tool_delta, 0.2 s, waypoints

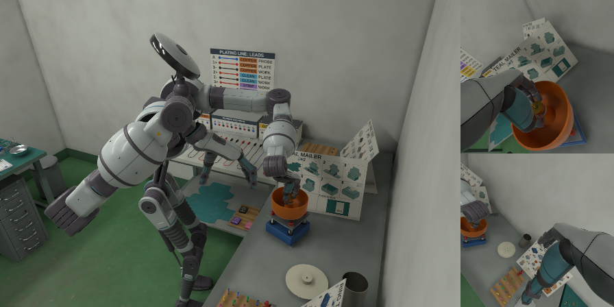R -29 553 788, 1 100 0, 99 -1 -11, 119, tips 21 -14 152, 30 130 154, 6 130 155. L 235 919 1164, 0 100 -1, -55 0 -83, 33, tips 22 -31 153, 34 -84 155, 9 -85 154. Base. Camera 1127, -2 51 86, 100 3 0

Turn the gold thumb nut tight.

R501500500t500500500i500500500m500500500 L500500500500500504493t500497500i500504500m500503500 B500500500
